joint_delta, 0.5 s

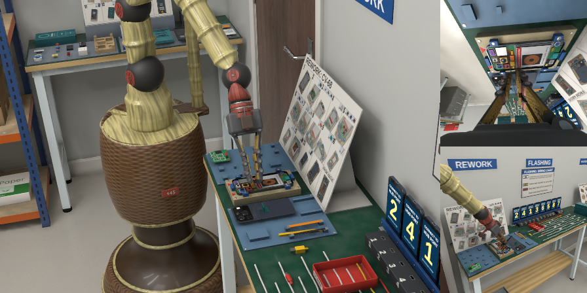R joints -21 -5 40 101 -44 21 69, 606 150 869, 52 -6 -85, 17 99 3, 12. Torso joints 66. Base. Camera 2009 -394 1782, -84 27 -48, 34 94 -7

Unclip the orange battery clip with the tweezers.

R500499500501500500500488
